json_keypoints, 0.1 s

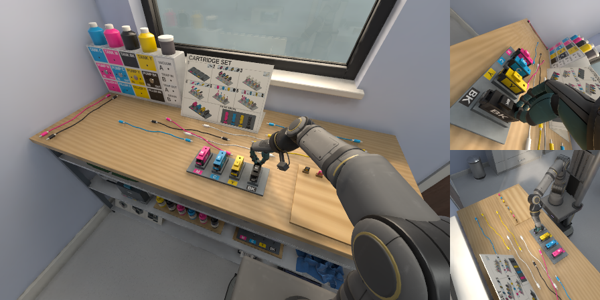R 440 222 78, 12 -5 -99, 26 97 -1, 6, tips 13 30 105, 20 48 105, 6 49 106. Base. Camera 15 188 553, 65 25 -72, 36 -93 0
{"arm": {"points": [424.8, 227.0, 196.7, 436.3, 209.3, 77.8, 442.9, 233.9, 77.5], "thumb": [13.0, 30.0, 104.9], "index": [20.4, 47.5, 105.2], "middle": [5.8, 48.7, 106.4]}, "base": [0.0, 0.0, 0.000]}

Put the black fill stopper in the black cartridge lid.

{"arm": {"points": [425.0, 227.0, 195.9, 437.0, 211.9, 77.0, 442.2, 231.2, 76.8], "thumb": [14.0, 37.0, 102.9], "index": [19.4, 44.5, 104.2], "middle": [5.8, 44.7, 104.4]}}
